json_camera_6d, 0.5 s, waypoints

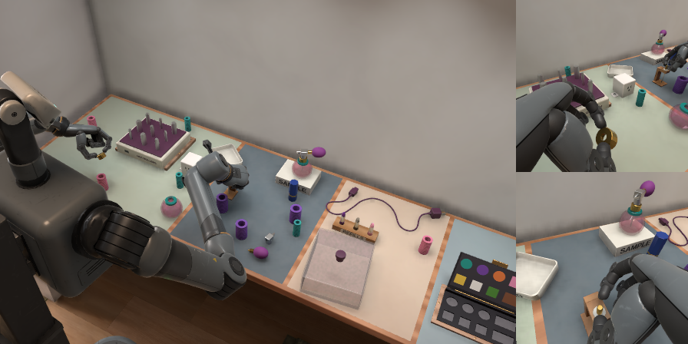R -93 29 1662, -31 35 88, 93 -7 36, 11, tips 18 26 107, 25 63 108, 6 44 74, -13 40 66. L -506 -55 1634, 42 86 28, -66 50 -55, 10, tips 17 -27 108, 25 -62 109, 6 -45 64, -14 -43 56. Base. Camera 1230, 3 -73 -68
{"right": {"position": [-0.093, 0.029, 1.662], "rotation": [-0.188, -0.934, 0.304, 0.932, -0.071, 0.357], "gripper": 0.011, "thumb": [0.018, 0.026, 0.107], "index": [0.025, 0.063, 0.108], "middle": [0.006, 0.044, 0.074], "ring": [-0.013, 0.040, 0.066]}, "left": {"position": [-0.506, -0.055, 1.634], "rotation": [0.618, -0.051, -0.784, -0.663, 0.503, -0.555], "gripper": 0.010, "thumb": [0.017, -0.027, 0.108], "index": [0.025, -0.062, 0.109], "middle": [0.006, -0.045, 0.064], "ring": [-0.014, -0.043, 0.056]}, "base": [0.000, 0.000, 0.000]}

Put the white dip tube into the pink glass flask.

{"right": {"position": [-0.093, 0.030, 1.663], "rotation": [-0.186, -0.935, 0.303, 0.929, -0.067, 0.363], "gripper": 0.001, "thumb": [0.018, 0.032, 0.108], "index": [0.025, 0.054, 0.109], "middle": [0.006, 0.044, 0.076], "ring": [-0.013, 0.040, 0.067]}, "left": {"position": [-0.505, -0.055, 1.635], "rotation": [0.623, -0.057, -0.780, -0.655, 0.506, -0.561], "gripper": 0.000, "thumb": [0.019, -0.038, 0.103], "index": [0.024, -0.050, 0.103], "middle": [0.006, -0.045, 0.063], "ring": [-0.013, -0.042, 0.056]}, "base": [0.000, 0.000, 0.000]}
